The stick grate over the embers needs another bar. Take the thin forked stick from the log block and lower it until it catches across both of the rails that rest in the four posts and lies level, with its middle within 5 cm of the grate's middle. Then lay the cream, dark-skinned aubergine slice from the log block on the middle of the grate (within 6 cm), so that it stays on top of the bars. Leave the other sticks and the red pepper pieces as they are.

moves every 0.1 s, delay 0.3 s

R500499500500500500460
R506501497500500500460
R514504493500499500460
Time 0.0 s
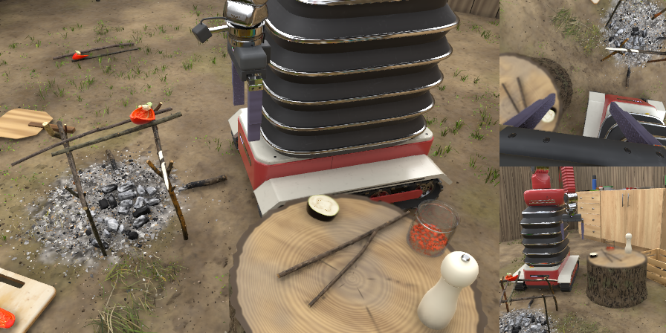C540 R497622432500600500476500597128

R527508488500497500500
R538511483500496500460
R546514479500495500460
R549515476500495500460
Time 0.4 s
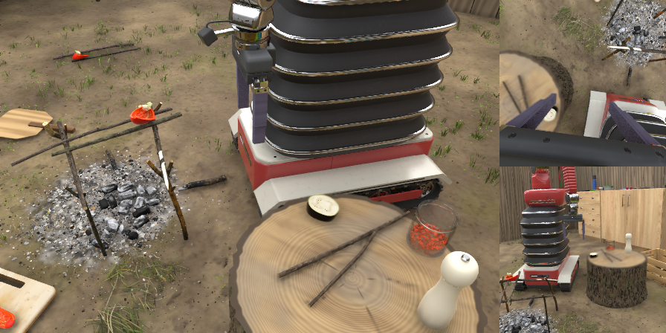C540 R503623429500600500474500597115

R550516477500495500460
R551515476500495500460
R551516477499495500460
R551516477499495499460
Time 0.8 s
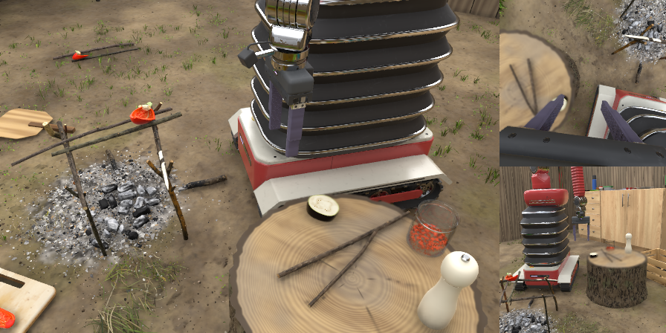C540 R522630420499600500468499595079

R550517477500495499500
R549518476500495500500
R548520477499495500500
R547523478499496499500
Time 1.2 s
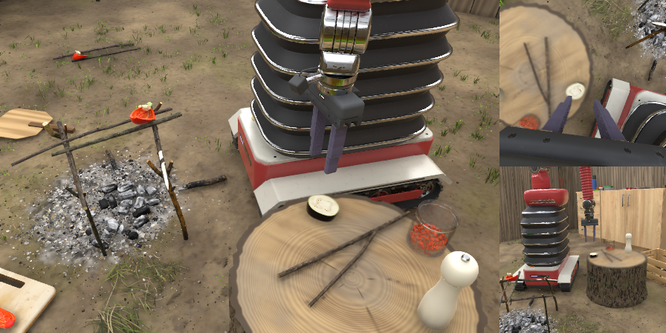C540 R543637411500600500461499592043

R545526479500496499500
R541529480500495499500
R532528485499496500500
R522523490499497500500
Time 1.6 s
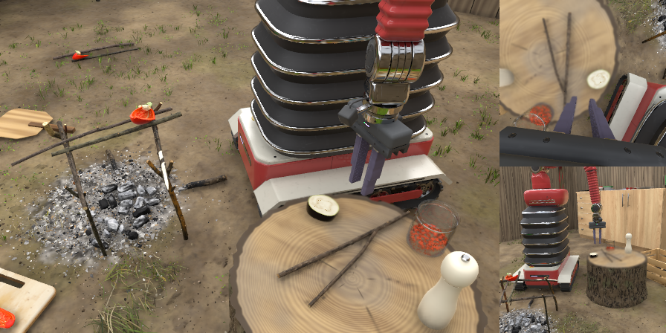C540 R560645403500600500456500590030

R512514495
R505506498
hold
hold
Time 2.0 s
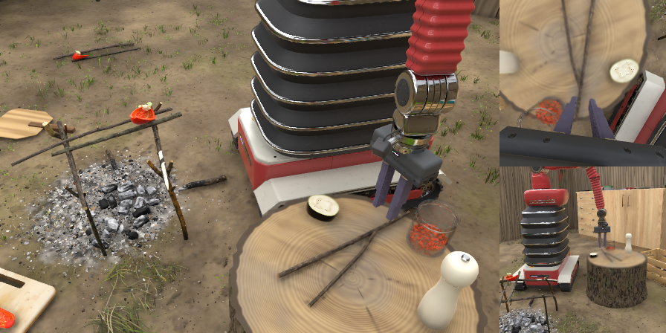C540 R572656398499600500451499587030

hold
hold
hold
R499498500
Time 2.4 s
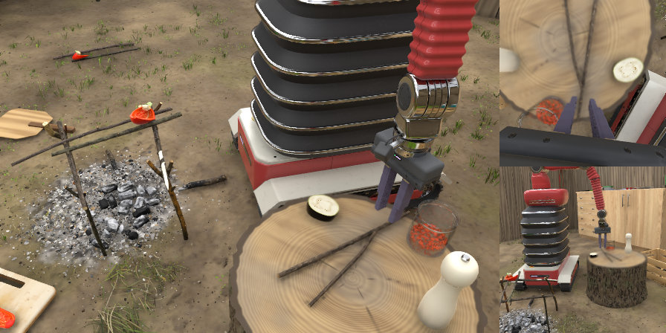C540 R572657398500600500451500587030

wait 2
R500500499
R500506498
R499513497
R498518497
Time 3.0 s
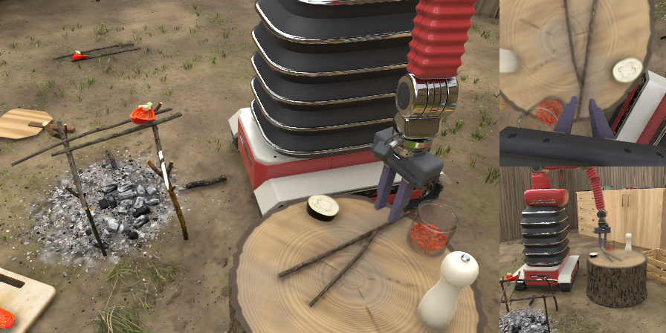C540 R572656398500600500451500587030

R498518496
R499517498
R500513499
R501507500
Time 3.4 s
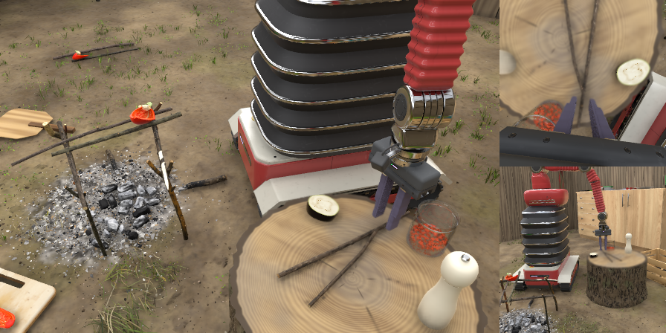C540 R571662396500600500451500587030

R501502500
hold
R500500500500500500471
hold
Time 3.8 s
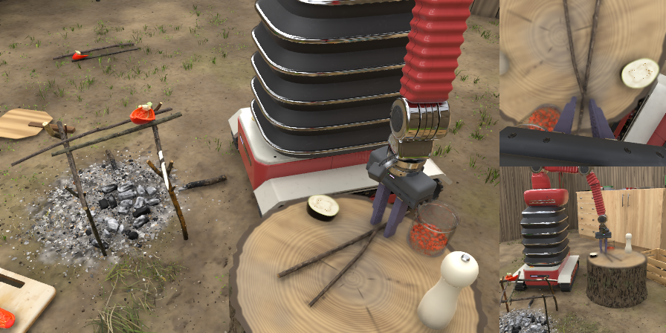C540 R572667396500600500451500587029

hold
hold
hold
hold
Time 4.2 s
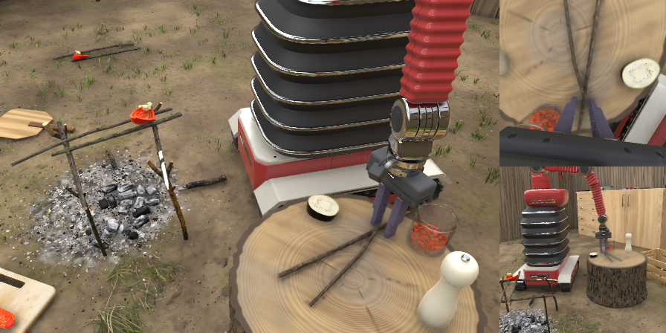C540 R572667396500600500451500587029

R499500502
hold
hold
R500494500
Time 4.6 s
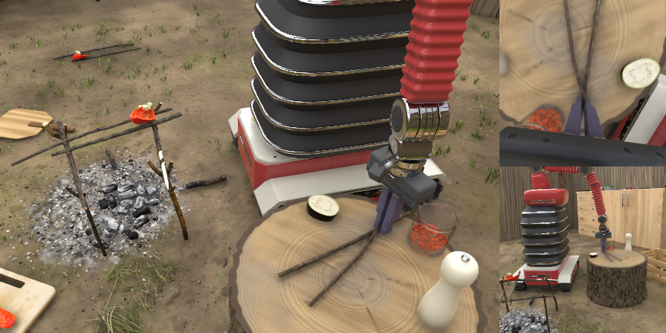C540 R572667396500600500451500587007

R500487500
R500477499
R500473500
R500475500
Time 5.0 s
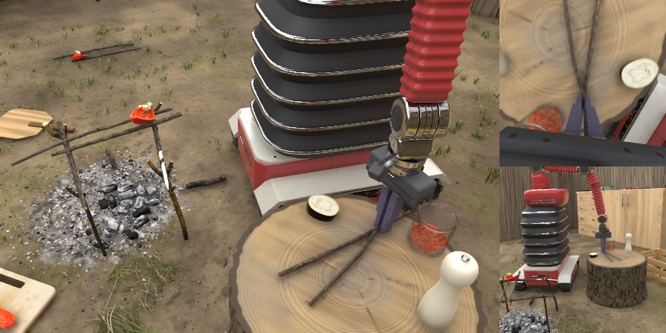C540 R571666396500600500451500587007

R500481500
R500489500
hold
hold
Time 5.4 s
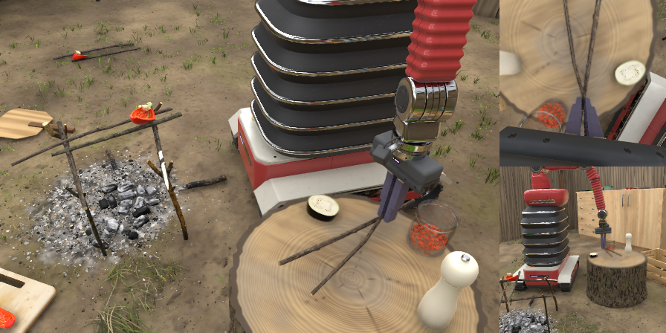C540 R571656396500600500451500587007

hold
R490498502
R479498505
R465498509500501499500
R455498511
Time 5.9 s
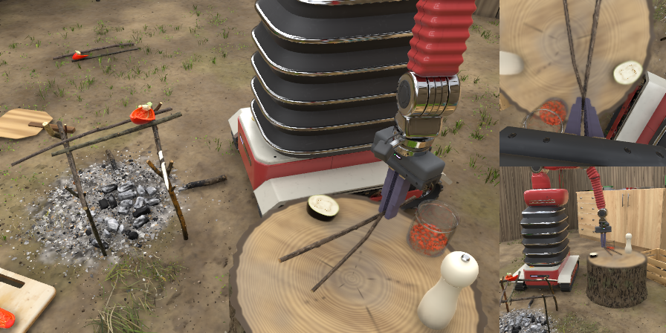C540 R570655396500600500451500587007

R447497514499501500500
R445497515
R444497516500501500500
R444497516500501500500
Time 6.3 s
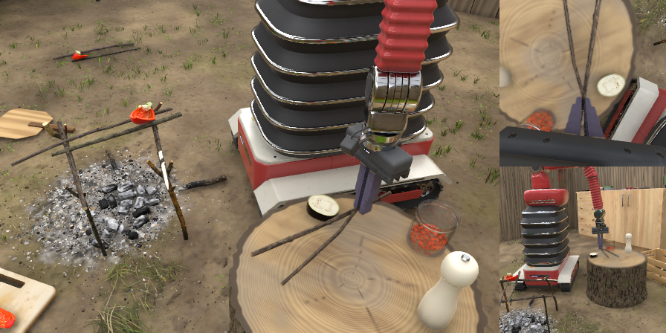C540 R553654400501600499452501588007

R445497518
R446498519
R446498519500501500500
R446497519
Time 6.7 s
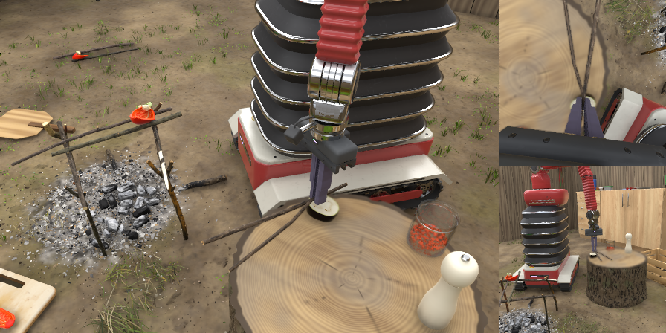C540 R533653405502600499453502588007

R446497521500501500500
R447497522
R447498524499501501500
R448498524499501501500
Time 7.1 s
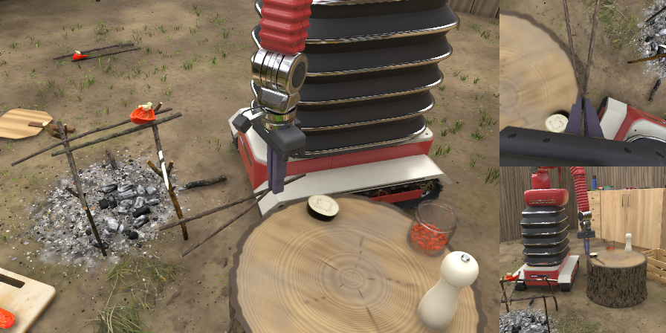C540 R508653414502600499454502589007

R449498526
R449498527500501500500
R451498530
R451498531500501500500
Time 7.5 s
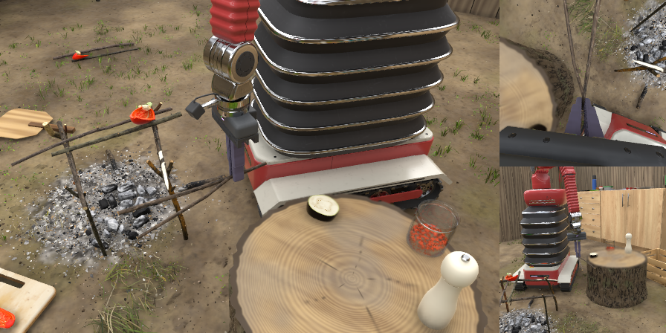C540 R490652422502600497455503589007

R454497533500501500500
R455498535
R457498538500501500500
R459499541
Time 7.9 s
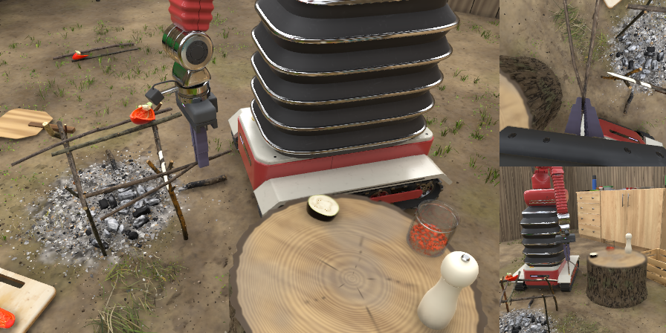C540 R469652434503600497456504590007

R462498544
R466499546500501501500
R467498547
R468499548500501500500
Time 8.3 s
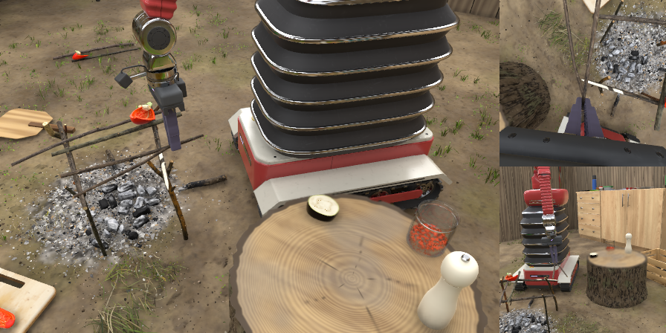C540 R452652450504600497457505590007

R468499548
R468499548500501500500
R469501547500501500500
R470506546
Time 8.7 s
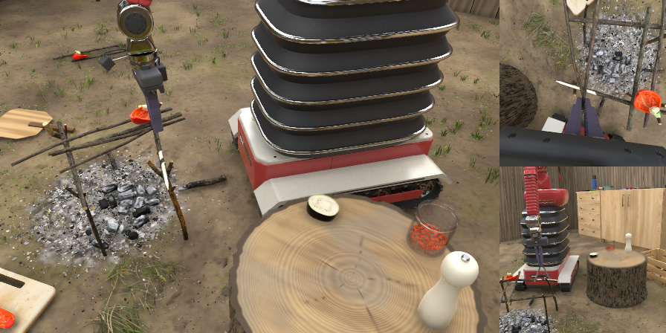C540 R438652469504600496458505591007

R474518540500501500500
R479527532
R488529519
R494523509
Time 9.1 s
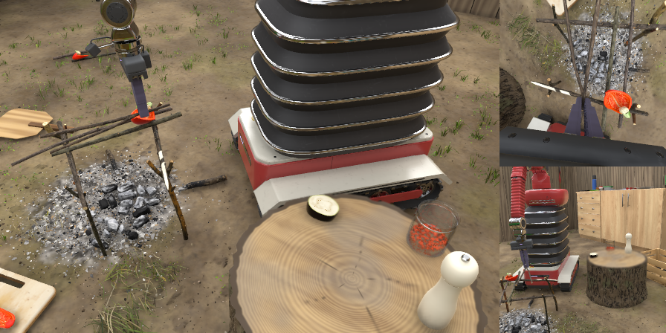C540 R425654487505600496459506591007

R499513502
hold
hold
hold
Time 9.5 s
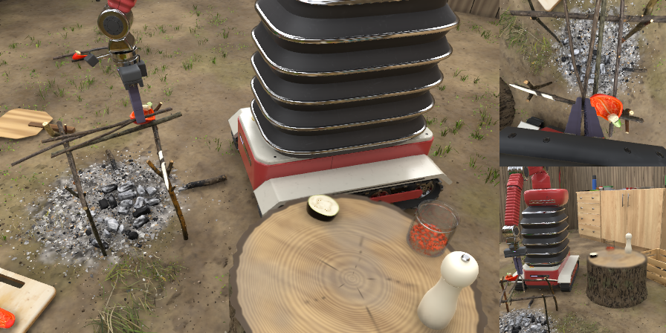C540 R421665495505600496460506591007

hold
R503504495
R505510491
R507518490
R505521492499499501500
